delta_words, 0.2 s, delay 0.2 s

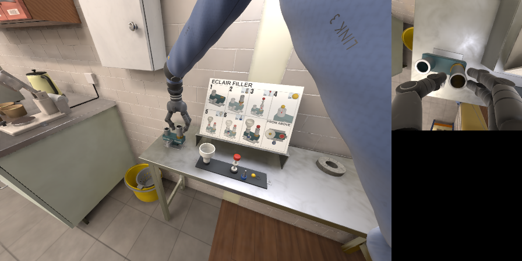R -101 433 655, 0 100 0, 98 0 -21, 44, tips 0 -34 177, 15 32 178, -15 33 178. Camera 563, 0 57 82, 100 0 0

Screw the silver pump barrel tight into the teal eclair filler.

R left 1 near 3 ccw 44 close 1t500499500i500500500m500500500
